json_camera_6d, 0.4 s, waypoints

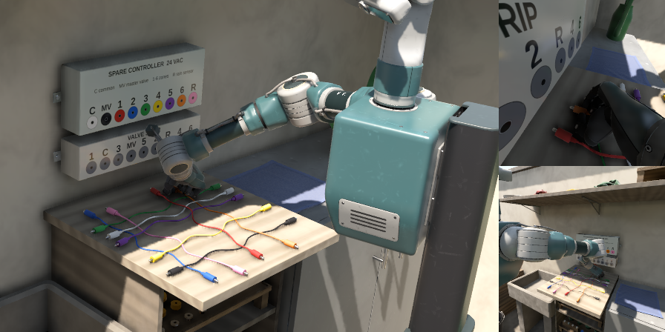R -189 69 2073, -42 65 63, 69 -22 69, 1, tips 18 36 104, 19 60 106, 6 44 66, -9 40 59, -21 39 53. Base. Camera 864, 9 -92 -38
{"arm": {"position": [-0.189, 0.069, 2.073], "rotation": [-0.589, -0.723, 0.361, 0.692, -0.221, 0.687], "gripper": 0.001, "thumb": [0.018, 0.036, 0.104], "index": [0.019, 0.060, 0.106], "middle": [0.006, 0.044, 0.066], "ring": [-0.009, 0.040, 0.059], "little": [-0.021, 0.039, 0.053]}, "base": [0.000, 0.000, 0.000]}

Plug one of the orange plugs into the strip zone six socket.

{"arm": {"position": [-0.184, 0.070, 2.069], "rotation": [-0.592, -0.720, 0.362, 0.691, -0.221, 0.688], "gripper": 0.000, "thumb": [0.020, 0.053, 0.095], "index": [0.021, 0.043, 0.097], "middle": [0.006, 0.045, 0.063], "ring": [-0.011, 0.042, 0.058], "little": [-0.021, 0.041, 0.051]}, "base": [0.000, 0.000, 0.000]}
